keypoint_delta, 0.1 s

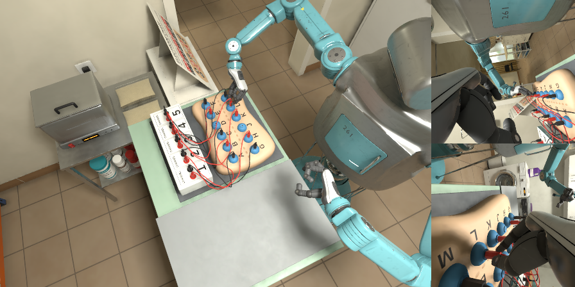R 37 942 678, -44 80 -42, 64 -6 -77, 0, tips 14 37 124, 16 57 125, 7 45 63. L 229 770 268, -72 53 44, -40 20 -90, 24, tips 17 -20 106, 17 -74 108, 6 -44 74. Base. Camera 1896, -3 89 45, 100 3 0

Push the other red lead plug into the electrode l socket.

R499503499501500501501500501t500499500i500501500 L499500500503499504499501496t500500500i500500500m500500500 B500500500
